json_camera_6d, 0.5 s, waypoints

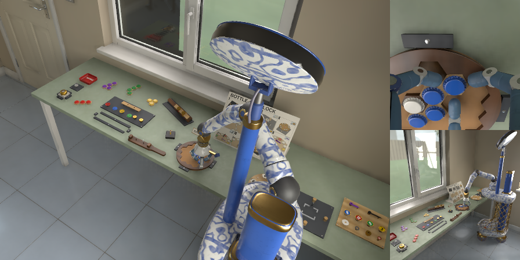R 32 180 1766, -6 73 68, -88 29 -39, 40, tips 0 -28 133, 24 14 133, -25 14 133. Base. Camera 1352, 6 -73 -69
{"arm": {"position": [0.032, 0.180, 1.766], "rotation": [0.477, 0.625, -0.618, -0.877, 0.287, -0.386], "gripper": 0.040, "thumb": [0.000, -0.028, 0.133], "index": [0.024, 0.014, 0.133], "middle": [-0.025, 0.014, 0.133]}, "base": [0.000, 0.000, 0.000]}

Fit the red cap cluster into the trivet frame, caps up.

{"arm": {"position": [0.036, 0.139, 1.730], "rotation": [0.422, 0.768, -0.482, -0.894, 0.262, -0.364], "gripper": 0.040, "thumb": [0.000, -0.028, 0.133], "index": [0.024, 0.014, 0.133], "middle": [-0.025, 0.014, 0.133]}, "base": [0.000, 0.000, 0.000]}
